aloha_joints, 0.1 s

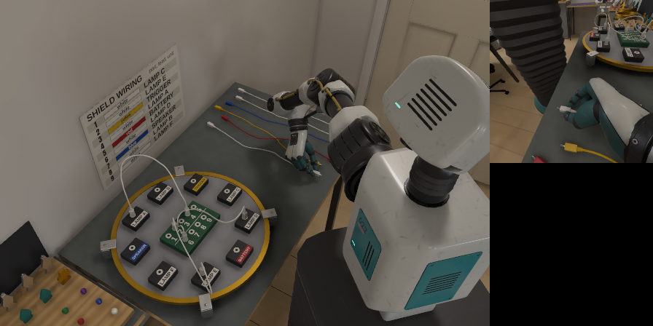R joints -49 69 45 144 -91 -105, -77 -554 37, -43 45 -78, 75 66 -3, 1, tips 15 34 124, 17 56 126, 7 45 63, -10 42 56, -22 42 51. Torso joints 434. Base. Camera 377 384 1142, -16 -67 -72, -97 24 0
[-0.862, 1.198, 0.780, 2.508, -1.588, -1.836, 0.02, 0.015, 0.034, 0.124, 0.017, 0.056, 0.126, 0.007, 0.045, 0.063, -0.010, 0.042, 0.056, -0.022, 0.042, 0.051, 0.434, 0.000, 0.000, 0.000]

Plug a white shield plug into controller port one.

[-0.789, 1.256, 0.840, 2.441, -1.548, -1.662, 0.00, 0.017, 0.046, 0.121, 0.018, 0.043, 0.122, 0.007, 0.045, 0.063, -0.010, 0.044, 0.055, -0.021, 0.042, 0.051, 0.433, 0.000, 0.000, 0.000]
